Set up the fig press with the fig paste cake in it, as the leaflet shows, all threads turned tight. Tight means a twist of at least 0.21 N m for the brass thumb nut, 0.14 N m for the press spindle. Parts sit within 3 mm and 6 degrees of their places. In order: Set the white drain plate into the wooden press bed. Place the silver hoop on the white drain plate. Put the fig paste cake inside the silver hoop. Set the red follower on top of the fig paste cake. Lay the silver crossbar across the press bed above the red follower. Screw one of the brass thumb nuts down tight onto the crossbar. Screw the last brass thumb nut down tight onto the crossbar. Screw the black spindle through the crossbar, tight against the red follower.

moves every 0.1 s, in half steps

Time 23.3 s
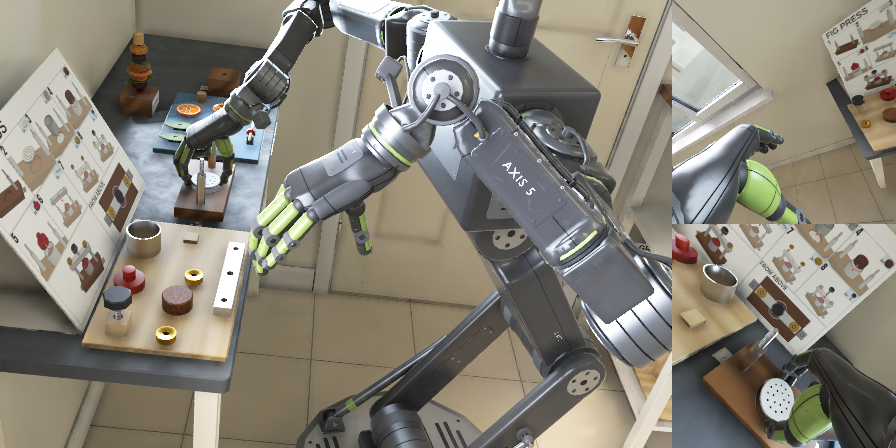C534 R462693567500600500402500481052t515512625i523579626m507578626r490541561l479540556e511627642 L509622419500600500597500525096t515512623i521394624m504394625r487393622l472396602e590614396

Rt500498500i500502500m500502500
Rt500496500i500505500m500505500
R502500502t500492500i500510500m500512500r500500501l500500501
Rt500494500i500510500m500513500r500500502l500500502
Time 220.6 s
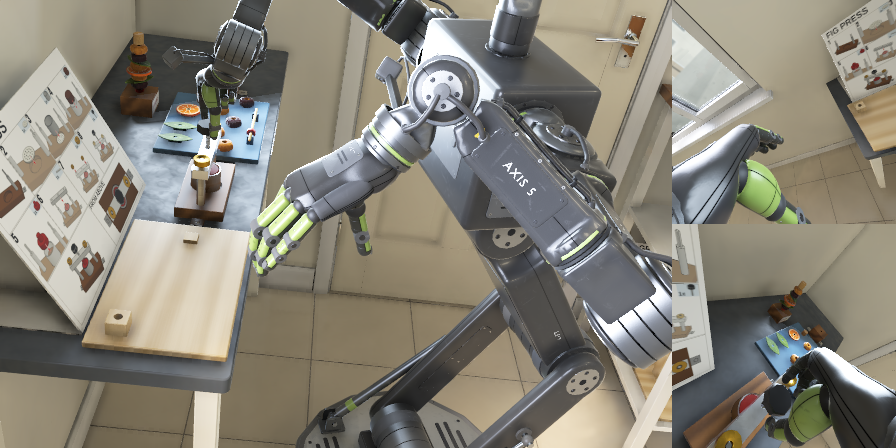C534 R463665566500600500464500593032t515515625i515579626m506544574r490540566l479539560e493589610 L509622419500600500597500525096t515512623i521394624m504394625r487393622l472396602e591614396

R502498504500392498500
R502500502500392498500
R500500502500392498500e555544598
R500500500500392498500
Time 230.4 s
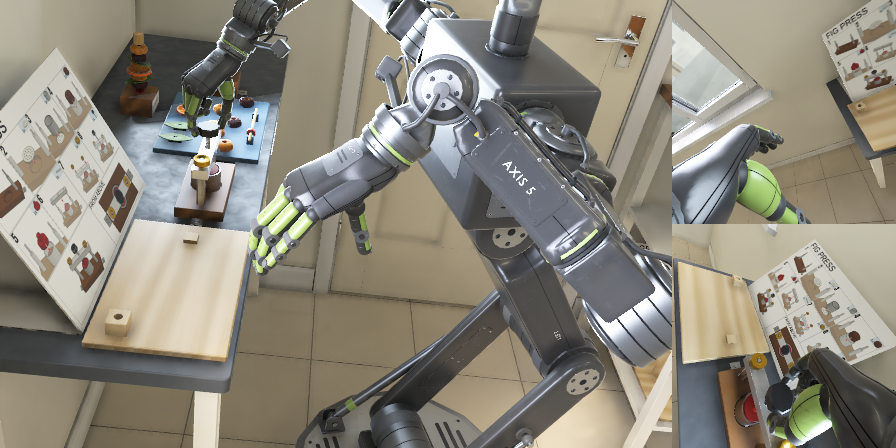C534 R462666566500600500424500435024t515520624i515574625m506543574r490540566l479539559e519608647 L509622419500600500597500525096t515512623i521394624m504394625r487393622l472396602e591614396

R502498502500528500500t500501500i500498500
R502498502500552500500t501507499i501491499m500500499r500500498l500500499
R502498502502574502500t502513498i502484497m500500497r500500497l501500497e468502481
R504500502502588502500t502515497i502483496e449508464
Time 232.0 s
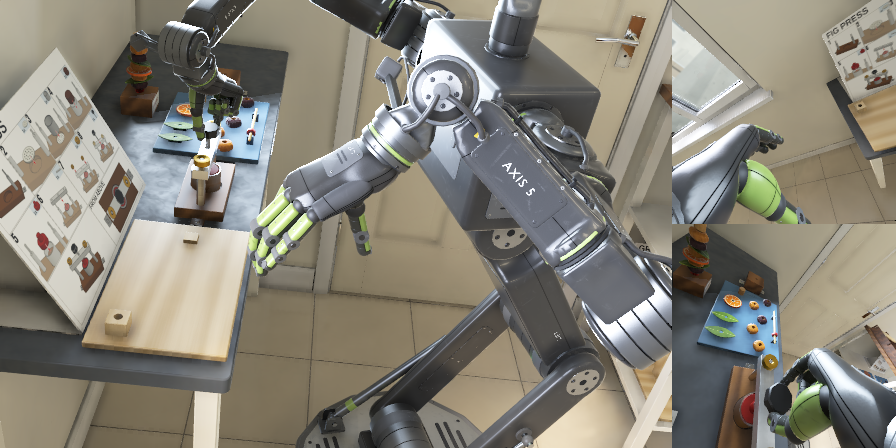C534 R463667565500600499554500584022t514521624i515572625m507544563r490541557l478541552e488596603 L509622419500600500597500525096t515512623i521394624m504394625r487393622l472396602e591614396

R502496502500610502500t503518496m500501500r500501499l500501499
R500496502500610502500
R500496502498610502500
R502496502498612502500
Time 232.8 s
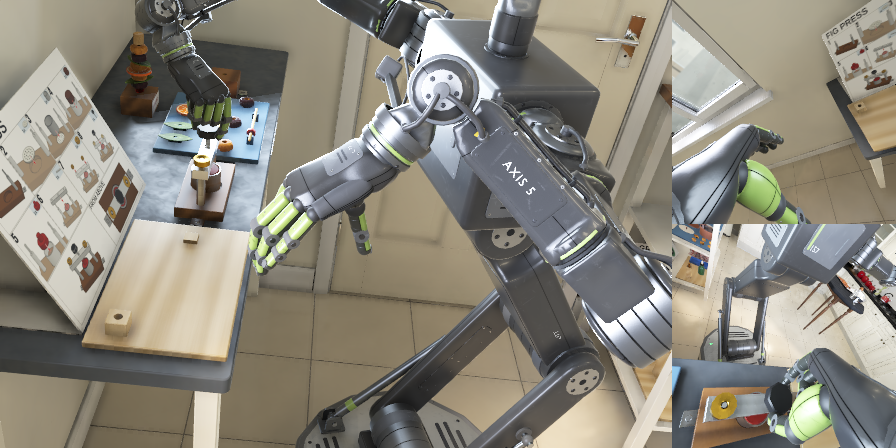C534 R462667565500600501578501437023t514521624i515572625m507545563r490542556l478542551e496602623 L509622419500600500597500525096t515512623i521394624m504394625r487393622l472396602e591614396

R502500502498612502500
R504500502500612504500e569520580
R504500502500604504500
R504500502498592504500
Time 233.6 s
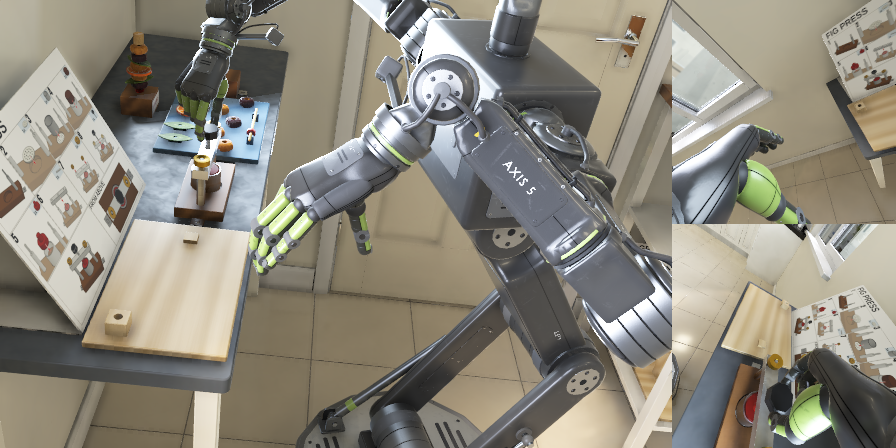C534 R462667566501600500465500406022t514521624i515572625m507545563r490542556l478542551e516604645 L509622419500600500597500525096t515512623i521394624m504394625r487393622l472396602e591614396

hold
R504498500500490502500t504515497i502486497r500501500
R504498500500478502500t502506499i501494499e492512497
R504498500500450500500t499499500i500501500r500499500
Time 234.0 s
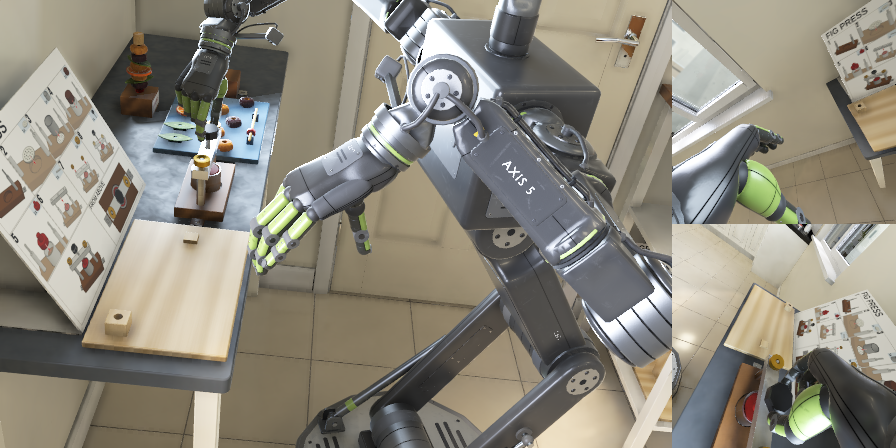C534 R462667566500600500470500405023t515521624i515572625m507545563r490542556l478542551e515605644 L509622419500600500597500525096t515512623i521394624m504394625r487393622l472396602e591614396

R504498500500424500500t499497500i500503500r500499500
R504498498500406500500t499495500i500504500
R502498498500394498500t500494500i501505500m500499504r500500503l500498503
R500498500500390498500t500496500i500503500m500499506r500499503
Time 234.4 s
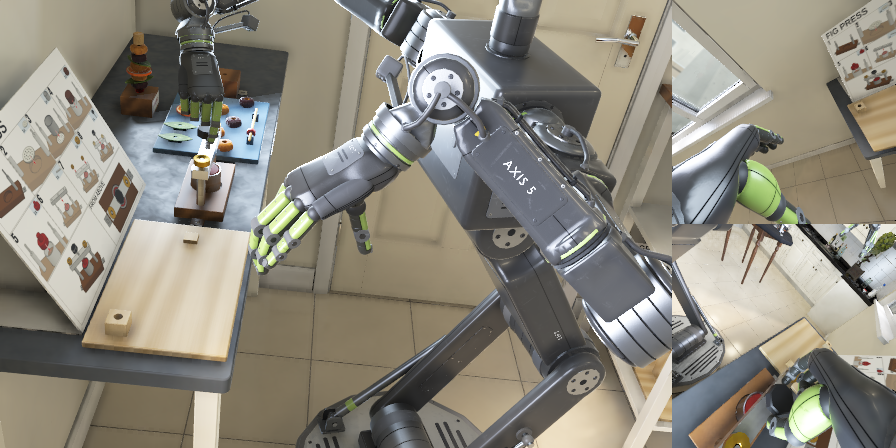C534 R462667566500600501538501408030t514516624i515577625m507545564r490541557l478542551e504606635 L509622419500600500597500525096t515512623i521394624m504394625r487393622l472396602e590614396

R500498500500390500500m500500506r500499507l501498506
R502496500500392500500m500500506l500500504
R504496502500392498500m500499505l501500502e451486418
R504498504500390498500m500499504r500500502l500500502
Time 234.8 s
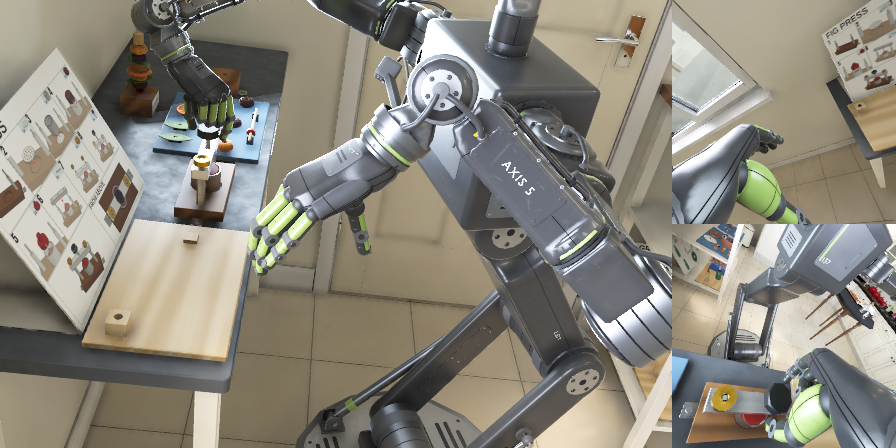C534 R463667565500600499594500466032t515514624i515579625m507544572r490540563l478540557e492605618 L509622419500600500597500525096t515512623i521394624m504394625r487393622l472396602e591614396

R502496504502390500500r500500502
R502498504502392502500r500500502e477488442
R502498504502392500500l500500501e487470449
R503498506502392500500m500500501e496456458
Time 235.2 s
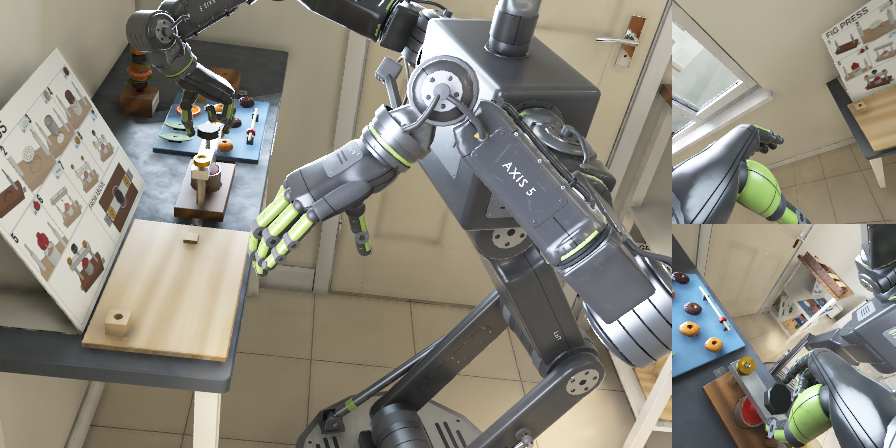C534 R463667565500600500589500546032t515514624i515579625m507543574r490540565l478540558e488602605 L509622419500600500597500525096t515512623i521394624m504394625r487393622l472396602e591614396

R503496506500392500500l501500501
R502498504500392498500e505474493
R500500504500392498500
R501498506500392498500l500499501
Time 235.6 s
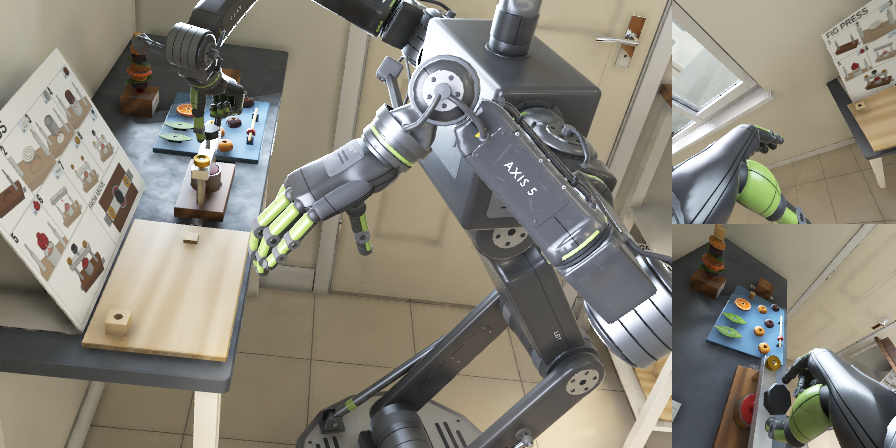C534 R463667565500600500525500597032t515514624i515579625m507543574r490540566l479540559e489595604 L509622419500600500597500525096t515512623i521394624m504394625r487393622l472396602e591614396

R503498506500392498500
R502498504500392498500e526482544
R500500502500392498500
R500500502500392498500
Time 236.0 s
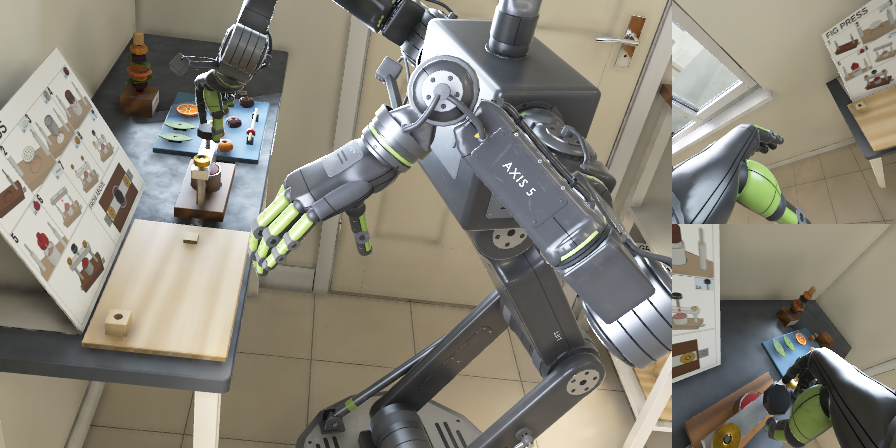C534 R463667566501600500446501584032t515514624i515579625m507543575r490540566l479539560e494592614 L509622419500600500597500525096t515512623i521394624m504394625r487393622l472396602e591614396

R500500504500392500500
R500500502498392500500
R500500502498392498500e567546599
R500500502500398498500
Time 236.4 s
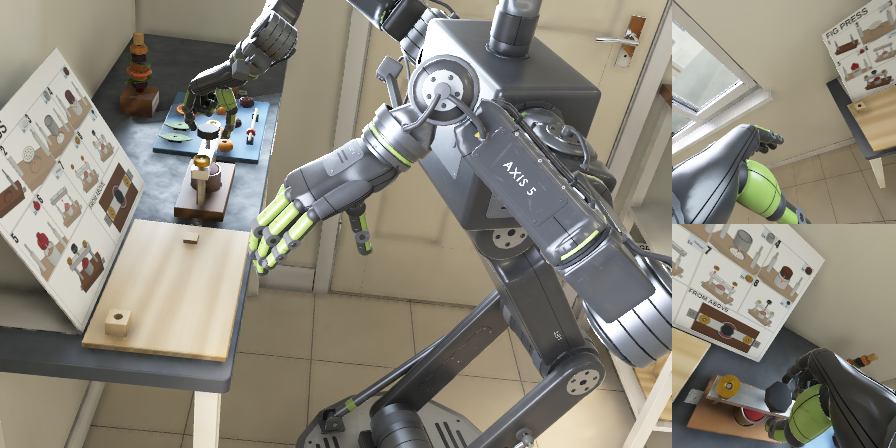C534 R463667566501600500404501527032t515514624i515579625m507543575r490540566l479539560e506598634 L509622419500600500597500525096t515512623i521394624m504394625r487393622l472396602e591614396

R500500502500404500500
R500498500498410500500
R500498500498420498500
R500498500500426498500
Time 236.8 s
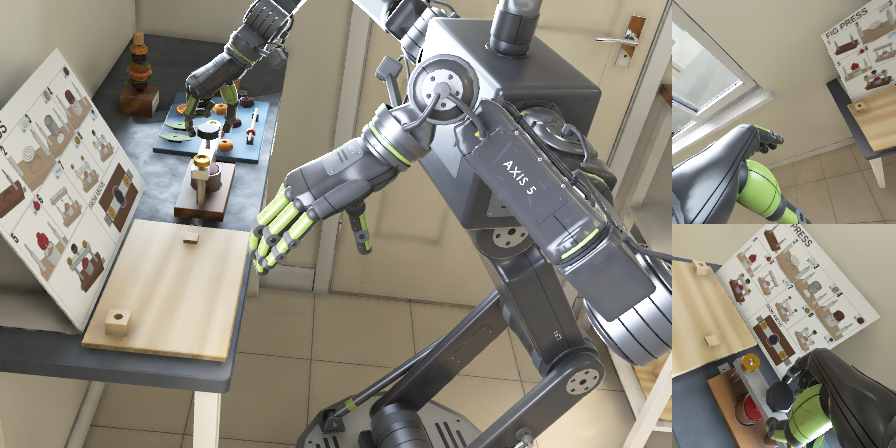C534 R463667566500600501413501451032t515514624i515579625m507543575r490540566l479539560e517606646 L509622419500600500597500525096t515512623i521394624m504394625r487393622l472396602e591614396

R498498500498450500500
hold
hold
R502498502500500500500
hold
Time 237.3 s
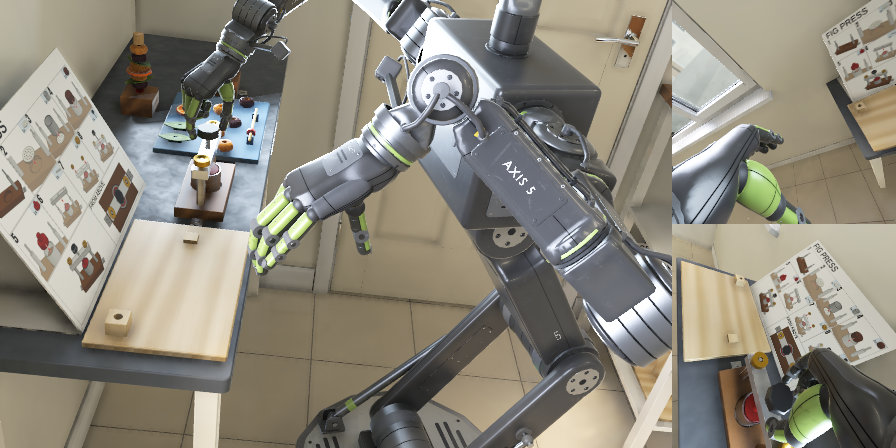C534 R462667566500600500426500433032t515514624i515579625m507543575r490540566l479539560e519607647 L509622419500600500597500525096t515512623i521394624m504394625r487393622l472396602e591614396

hold
R502498502500502500500t500504500i500496500
Rt500505500i500495500
R502498500500506500500i500495500
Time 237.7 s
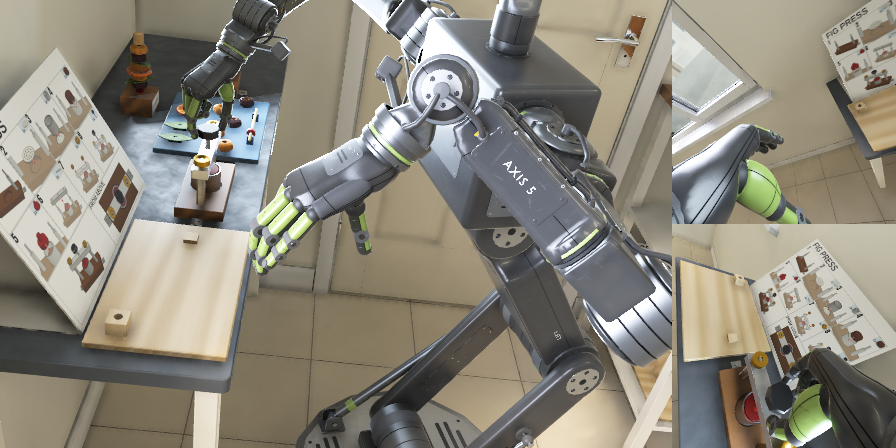C534 R462667566500600500425500434027t515518624i515575625m507543575r490540566l479539560e519607647 L509622419500600500597500525096t515512623i521394624m504394625r487393622l472396602e591614396

R502498500500514500500t500504500i500495500
R502498502500534500500t500504500i501500500
R502498504500556502500e485500489
R504498502502576502500t501502500i501495499e466512481
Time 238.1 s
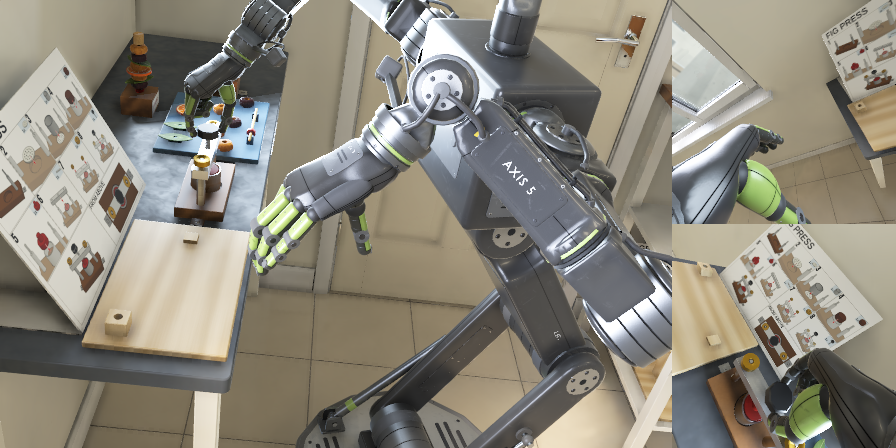C534 R462667566500600500411500454024t514520624i515575625m507543575r490540566l479539560e517607646 L509622419500600500597500525096t515512623i521394624m504394625r487393622l472396602e591614396

R504498500500592500500t502507499i501488498m500500497r500500498l500501498
R502498500500602502500t502513497i501481496r500500497l501500497
R502498502500608502500t502515497i502481496m500500497l501500497
R504496502500610502500t502516497i502482496m500500497r500500497l501501497e426468410
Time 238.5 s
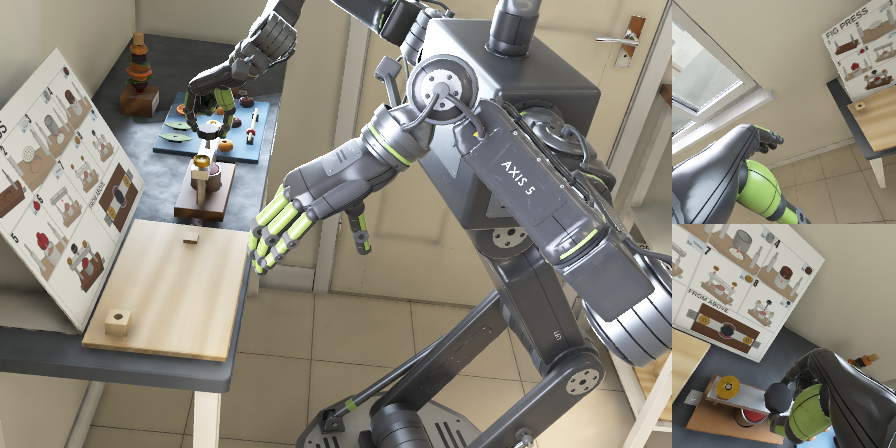C534 R463667566501600499407501537022t515521624i515572625m507543571r490540563l479539557e504605634 L509622419500600500597500525096t515512623i521394624m504394625r487393622l472396602e591614396

R504496502502612502500t502517496m500500497r500500497l501500497
R504496502502612500500m500500497l500500498e445460400
R502496502502612500500m500500497r500500497l500500498e460450405
R502494502502612502500e471462416
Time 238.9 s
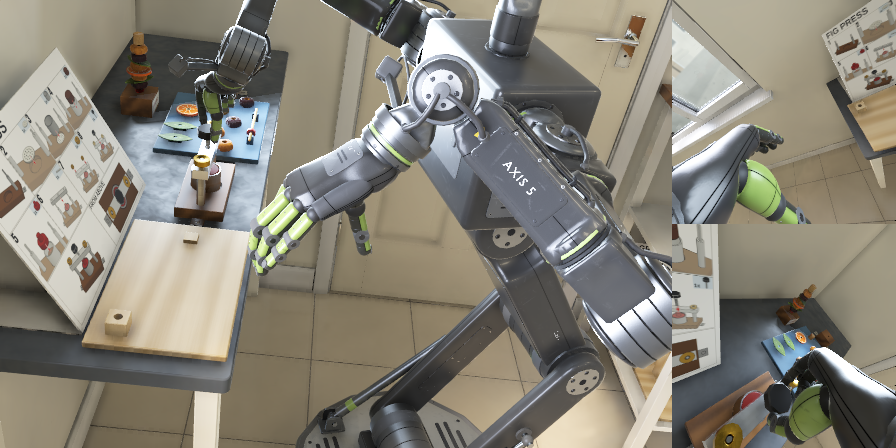C534 R463667566501600500456501590022t515520624i516571625m507544568r491540560l479539554e492597613 L509622419500600500597500525096t515512623i521394624m504394625r487393622l472396602e591614396

R502494502500612502500m500500497r500501497l500501498e480474430
R500494502500612502500
R500494502500612502500m500500497l500501498e487508469
R500494502500610502500m500501498r499501499
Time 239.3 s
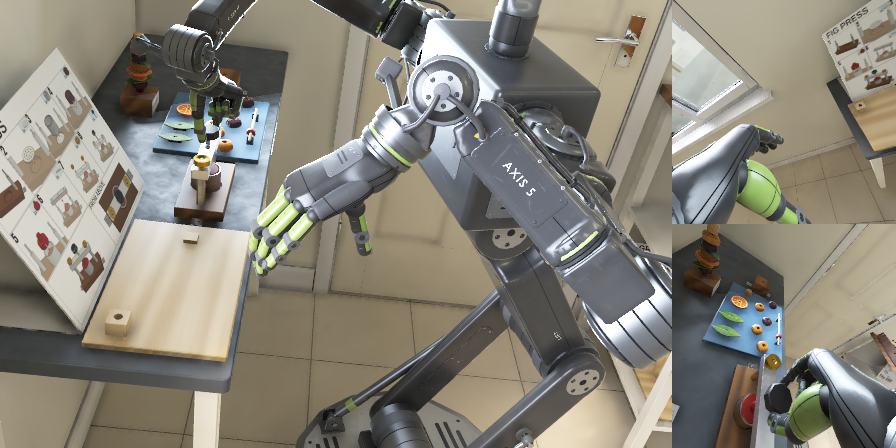C534 R463668565500600500548500588022t514520624i516571625m507544564r491541557l479541552e489595602 L509622419500600500597500525096t515512623i521394624m504394625r487393622l472396602e591614396

R500494502500610502500
R502494502500612502500
R500494502498612504500t504518497m500501499r500501499l500501499
R500496502498610504500
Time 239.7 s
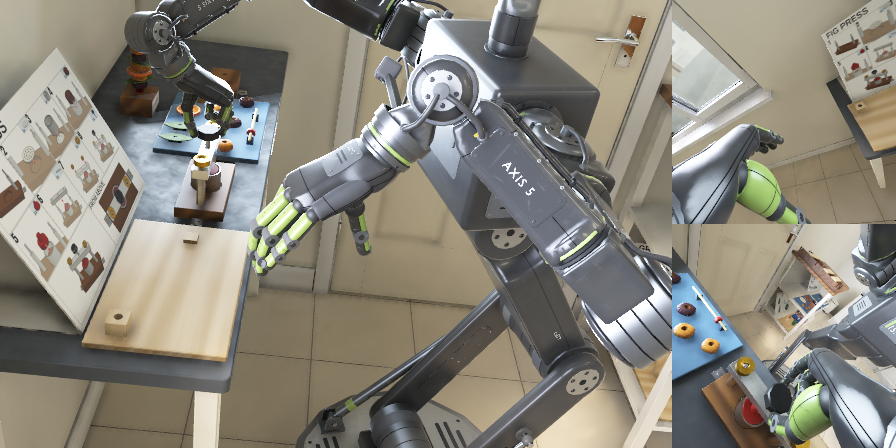C534 R463668565500600500598500522023t514521624i516572625m507545563r490542556l478541551e488600606 L509622419500600500597500525096t515512623i521394624m504394625r487393622l472396602e591614396

R500496502498610502500
R500496504498612502500
R502496504498612502500
R502496504498612502500
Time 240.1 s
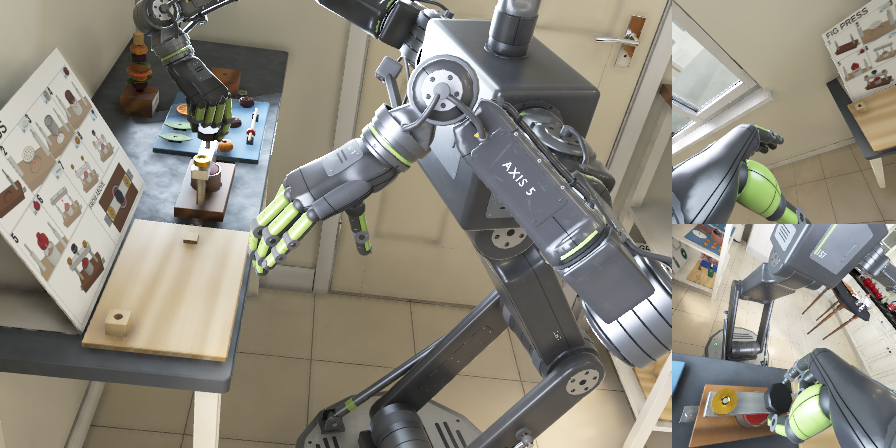C534 R462668565500600501581501442023t514521625i516572625m507545563r490542556l478542551e494602620 L509622419500600500597500525096t515512623i521394624m504394625r487393622l472396602e591614396

R502498504498612502500
R502498502500486500500t506517496r500501500
hold
hold
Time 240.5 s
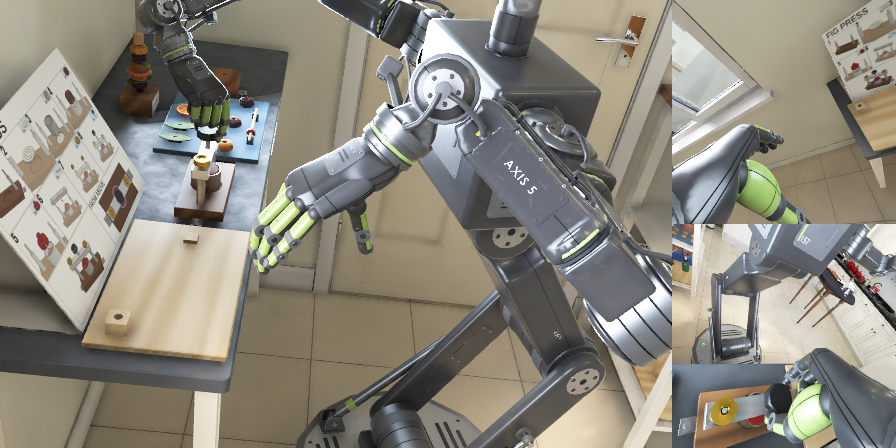C534 R462668565501600501578500438023t519521625i515572625m507545563r490543556l478542551e495603622 L509622419500600500597500525096t515512623i521394624m504394625r487393622l472396602e591614396

Rt499517496
R504498504
Rt497519495i502481495
Rt498525493i503476493
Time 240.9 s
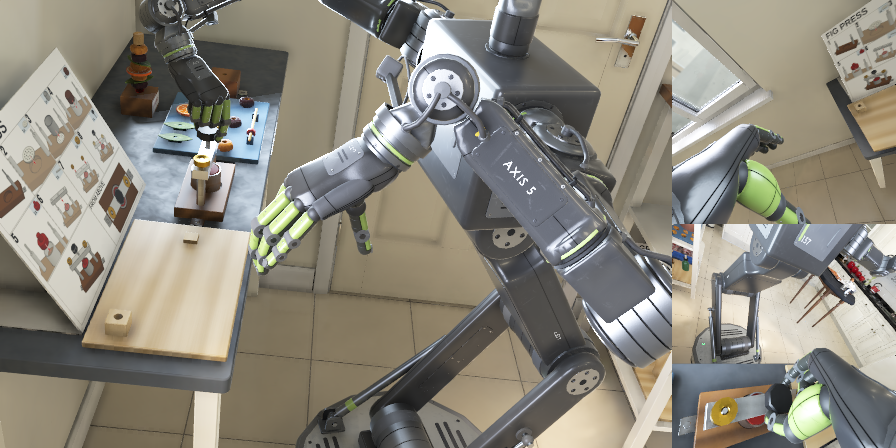C534 R462667565500600501578500438023t518521624i515572625m507545563r490543556l478542551e496603623 L509622419500600500597500525096t515512623i521394624m504394625r487393622l472396602e591614396

R502498500500504500500i504475493
R502498500500514500500
R502498500500520502500t499526493
R502498502500524502500e511496515
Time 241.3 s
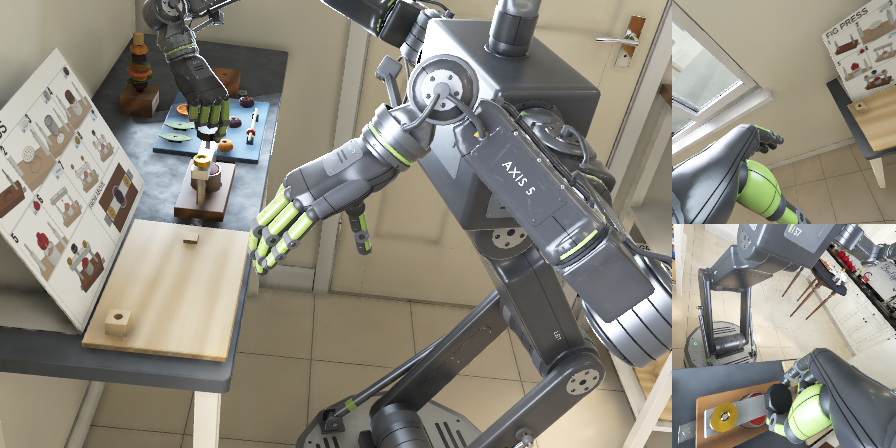C534 R462667565500600501571501430023t516521624i516571625m507545563r490543556l478542551e497603625 L509622419500600500597500525096t515512623i521394624m504394625r487393622l472396602e591614396

R502498502500526500500t499519495i501481495
R502498500500526500500t501511498i500489498
R502498498500526502500t503514497i500486497
R500498498500526502500t506518496i501485496
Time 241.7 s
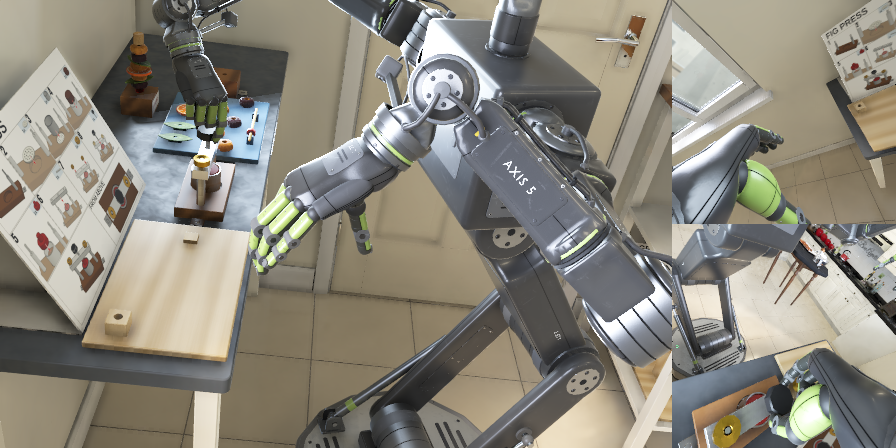C534 R462667565500600501556501417023t512520624i516571625m507545563r490543556l478542551e500603629 L509622419500600500597500525096t515512623i521394624m504394625r487393622l472396602e591614396

R502498500500524500500t507521495i502482495
R502498500498520500500t508523494i502480494
R502498500500514500500t508526493i502478493
R502498502500510500500t509528493i502477493
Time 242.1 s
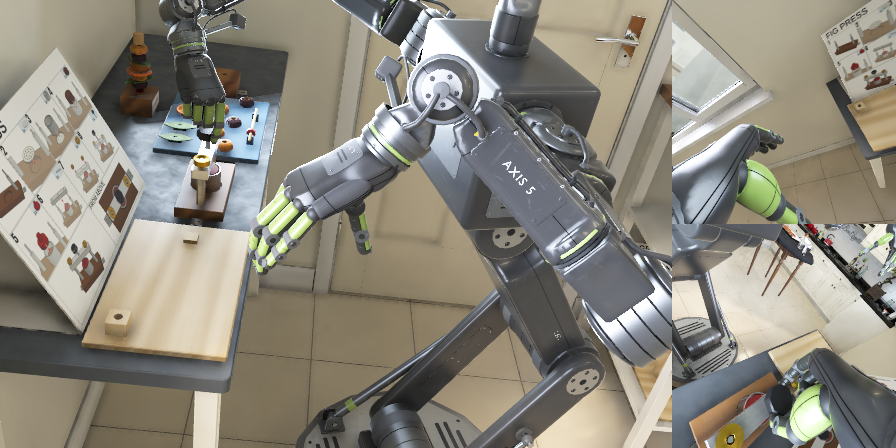C534 R462667565501600501545501411023t511520624i516570625m507545563r490543556l478542551e502603632 L509622419500600500597500525096t515512623i521394624m504394625r487393622l472396602e591614396

R502498500500510502500t510527493
R502498500500500500500
hold
R502498500500498500500
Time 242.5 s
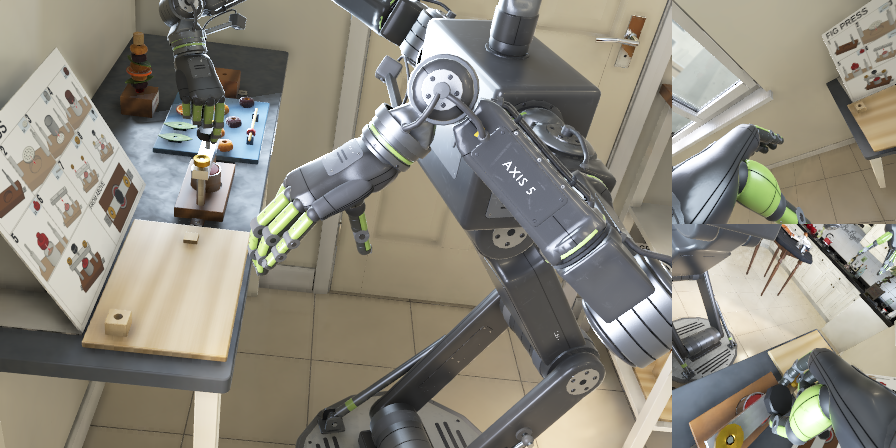C534 R462667565501600501545500411023t512520624i517570625m507545563r490543556l478542551e502603632 L509622419500600500597500525096t515512623i521394624m504394625r487393622l472396602e591614396

Rt510527492
hold
Rt509522495i501482495
Rt504508499i500493499
Rt500499500i500501500
Rt500497500i500503500
Rt500496500i500505500
R502498502t502486500i499516500m500499505r500500503l500499501
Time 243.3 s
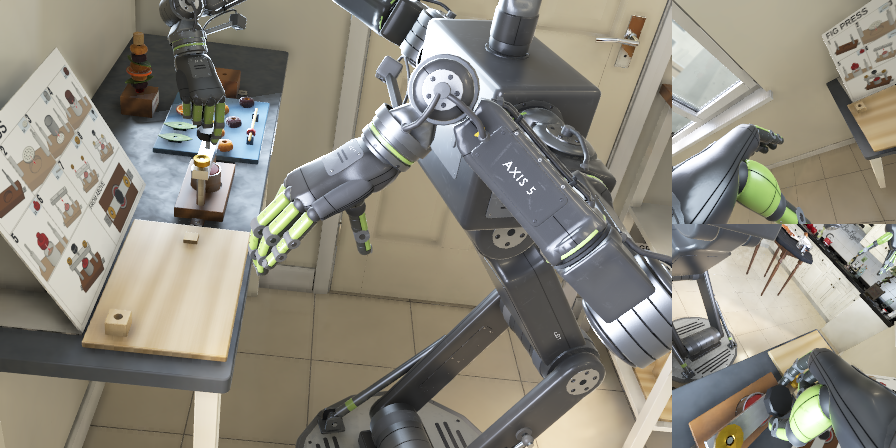C534 R462667565501600501545500411028t511517624i517573625m507545563r490543556l478542551e502603632 L509622419500600500597500525096t515512623i521394624m504394625r487393622l472396602e591614396

Rt503483500i499518500m500499506r500500504l501498505
Rt503487500m500500506r500499504l500498504
Rt502495500i499506500m500500506r500498506l501499506
Rm500499505r500497504
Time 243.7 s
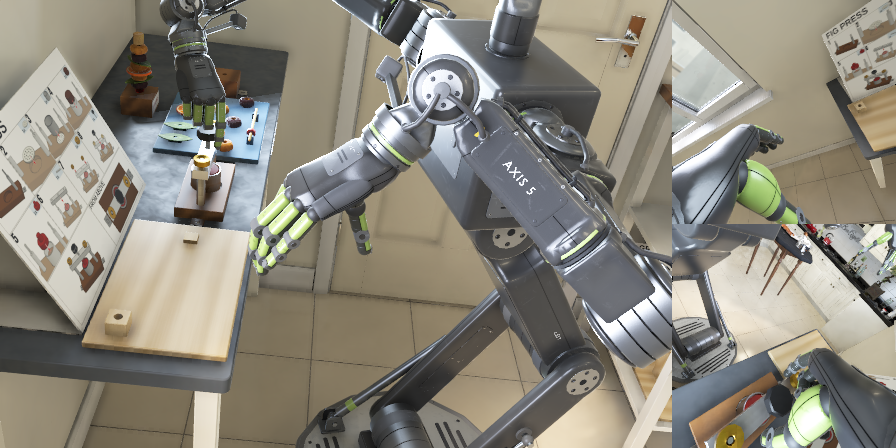C534 R462667565501600501545501411052t514501624i516591626m507545570r490542561l478540555e503603632 L509622419500600500597500525096t515512623i521394624m504394625r487393622l472396602e591614396

Rm500499504r500498503l501500504
Rr500500502l500500502
R502494502r500500502
R504472502
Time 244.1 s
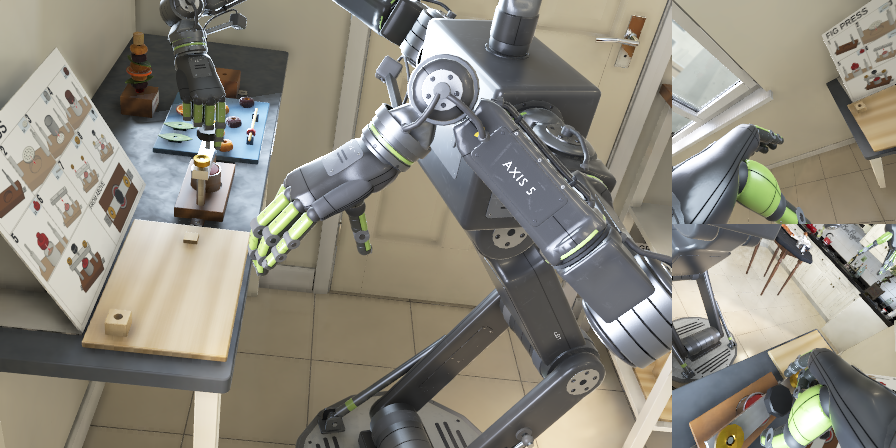C534 R462667565501600501545501411051t515501624i515592626m507543574r490540565l479539559e503603632 L509622419500600500597500525096t515512623i521394624m504394625r487393622l472396602e591614396

R506444501m500500501
R523426506
R541420510
R558424515
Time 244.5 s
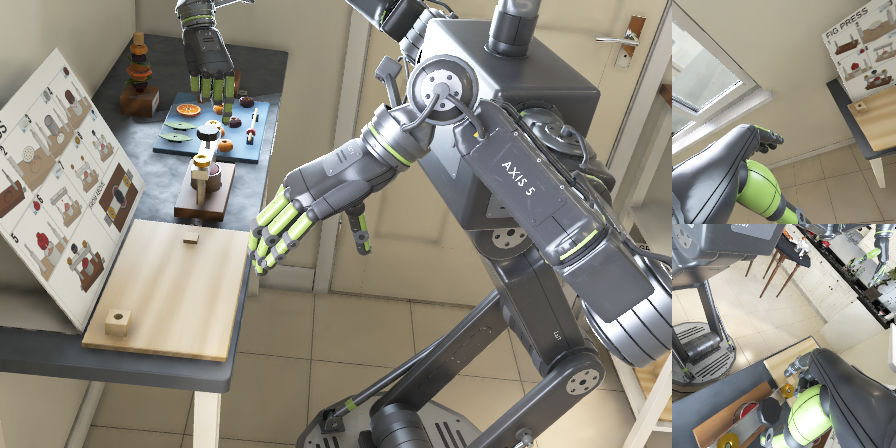C534 R467653566500600501545500411051t515501624i515592626m507543574r490540566l479539559e507599636 L509622419500600500597500525096t515512623i521394624m504394625r487393622l472396602e591614396

R566432516
R556446515
R541460510
R523480506
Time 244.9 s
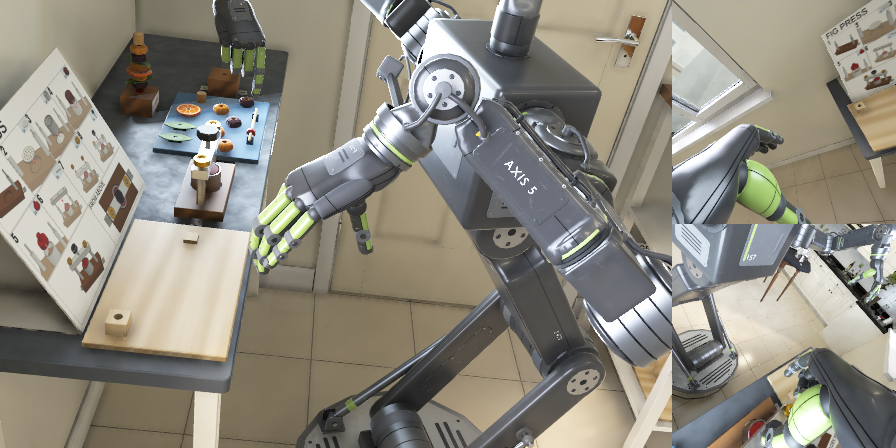C534 R479641569500600501545500411051t515501624i515592626m507543574r490540566l479539559e515598642 L509622419500600500597500525096t515512623i521394624m504394625r487393622l472396602e591614396

hold
R502498500
hold
hold
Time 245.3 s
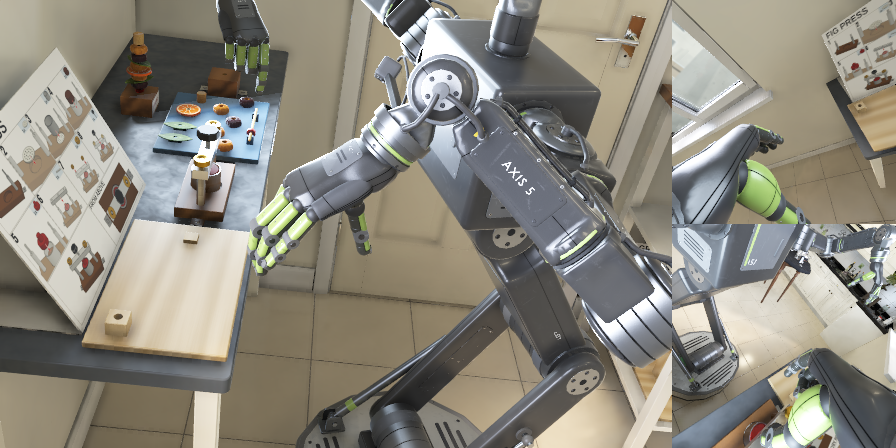C534 R479640570501600501545500411051t515501624i515592626m507543574r490540566l479539559e516598643 L509622419500600500597500525096t515512623i521394624m504394625r487393622l472396602e590614396

R502498502
hold
hold
hold
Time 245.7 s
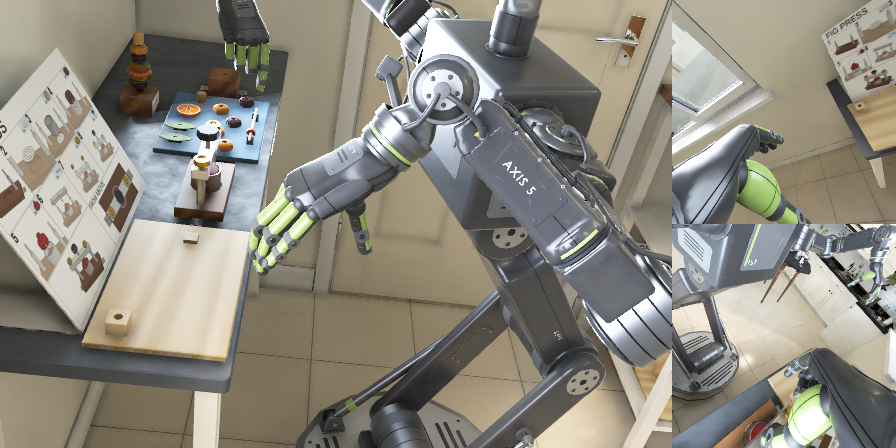C534 R479640570501600501545500411051t515501624i515592626m507543574r490540566l479539559e516598643 L509622419500600500597500525096t515512623i521394624m504394625r487393622l472396602e590614396

hold
hold
